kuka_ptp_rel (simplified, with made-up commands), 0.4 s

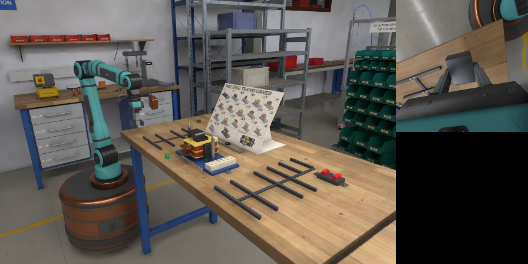R joints 22 -17 116 0 81 -68, 451 -159 77, 0 0 -100, -72 69 0, 50. Base. Camera 1324 -1422 495, -35 88 -31, 93 36 -3

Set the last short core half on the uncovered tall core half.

GRIP(39.8)
SET_base({forward -15.0, left -111.3, turn_left 13.55})
